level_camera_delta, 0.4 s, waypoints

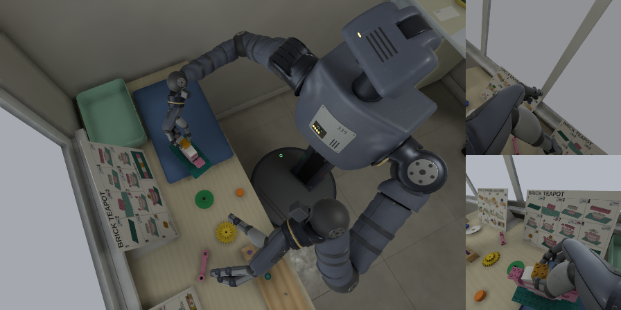R -185 964 420, 44 74 -51, -77 2 -64, 14, tips 16 27 124, 17 67 125, 6 45 63, -10 43 56, -22 42 51. L -18 619 31, -84 48 27, 29 -4 96, 96, tips 15 12 123, 21 -106 124, 4 -106 125, -13 -107 122, -28 -104 102. Base. Camera 1160, 0 93 36, 100 0 0

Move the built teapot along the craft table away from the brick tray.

R530488347500509500486t504526491i502475491m500499500r500500500l500500500 L500500500500500500500
